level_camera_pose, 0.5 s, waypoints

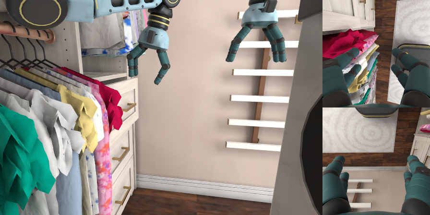R 263 -16 544, 0 100 0, -99 0 17, 112, tips 19 -66 131, 19 66 131, -19 66 131, -19 -66 131. L -45 38 562, -24 97 8, 95 25 -18, 59, tips 19 36 131, 19 -39 132, -19 -39 132, -19 39 132. Camera 303, 0 23 97, 100 -1 0
R566496386500600500401500517112t500500500i500500500m500500500r500500500 L489509391476597508595525482059t500500500i500500500m500500500r500500500

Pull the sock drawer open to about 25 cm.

R573496383500600500401500517112 L491505423452585520584552484031t500485498i500519497m500519497r500481497
